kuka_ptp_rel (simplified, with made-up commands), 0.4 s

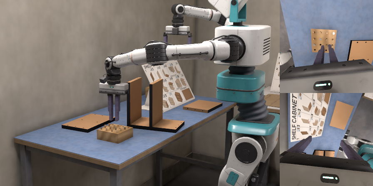R joints 119 47 -101 94 110 -99 -43, 466 -251 325, 0 0 -100, -100 0 0, 128. L joints 90 47 -103 75 93 -76 -57, 546 332 91, 1 0 -100, 100 9 1, 18. Torso joints 379. Base. Camera -392 1944 605, 44 -88 -21, -89 -45 0

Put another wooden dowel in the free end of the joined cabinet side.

L: PTP_REL {A1 -0.55, A2 -0.02, A3 -0.04, A4 -0.12, A5 -0.23, A6 0.52, A7 -0.04}
